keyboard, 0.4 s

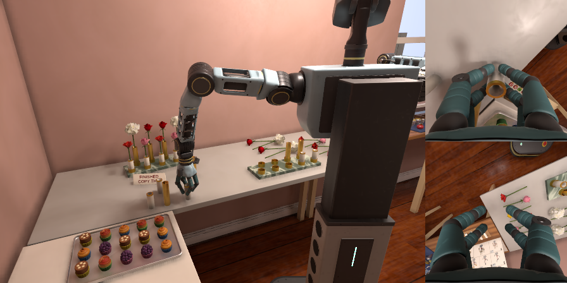R 865 306 1308, 0 100 0, -100 0 3, 32, tips 19 -24 131, 19 24 131, -19 24 131, -19 -24 131. L -127 597 974, 0 100 0, 83 0 -55, 5, tips 19 11 131, 19 -10 131, -19 -12 131, -19 12 131. Base. Camera 1442, -1 35 94, 100 3 0

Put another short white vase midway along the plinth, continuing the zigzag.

L> r10 x5 thumb 0 -4 0 index 0 2 0 middle 0 1 0 ring 0 -1 0
